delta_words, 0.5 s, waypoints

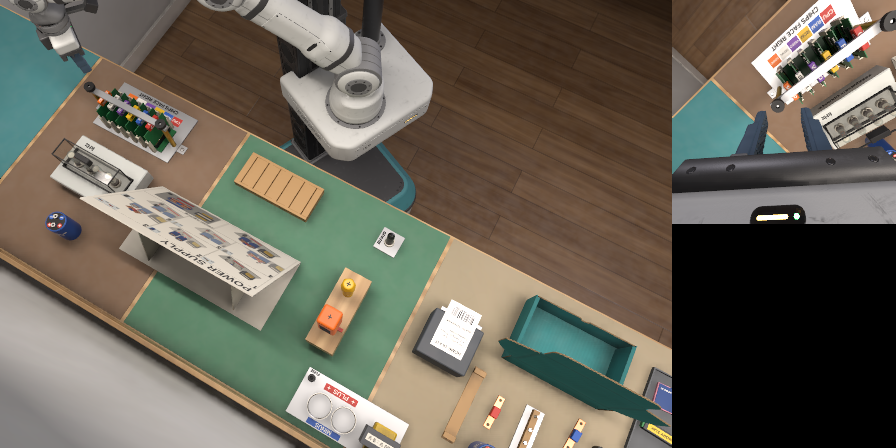R -597 1028 741, -1 100 -1, 46 0 -89, 39. Base. Camera 2080, 0 95 31, 100 0 0

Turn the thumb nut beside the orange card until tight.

R right 17 up 21 tipaway 0 B500500500
